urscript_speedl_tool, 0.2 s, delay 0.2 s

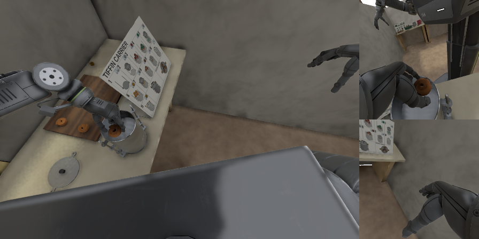R 411 280 284, 0 100 0, -17 0 98, 81, tips 13 -11 103, 18 89 104, 3 90 105, -11 90 102, -24 88 86. L -221 411 172, 0 93 -36, -100 0 -1, 31, tips 13 -10 104, 13 -69 105, 5 -38 54, -8 -35 49, -18 -35 44. Base. Camera 616, 0 89 46, 100 0 0

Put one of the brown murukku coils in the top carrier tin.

speedl(in_tool([0.000, 0.000, 0.000, 0.00, 0.00, 0.00]), a=5) # right
rq_move(0) # right
set_thumb([0.000, 0.000, 0.000]) # right
set_index([0.000, 0.000, 0.000]) # right
set_middle([0.000, 0.000, 0.000]) # right
set_ring([0.000, 0.000, 0.000]) # right
set_little([0.000, 0.000, 0.000]) # right
speedl(in_tool([-0.002, 0.003, 0.002, 0.00, 0.00, 0.00]), a=5) # left
rq_move(205) # left
set_thumb([0.000, 0.000, 0.000]) # left
set_index([0.000, 0.000, 0.000]) # left
set_middle([0.000, 0.000, 0.000]) # left
set_ring([0.000, 0.000, 0.000]) # left
set_little([0.000, 0.000, 0.000]) # left
set_base([0.000, 0.000, 0.00])
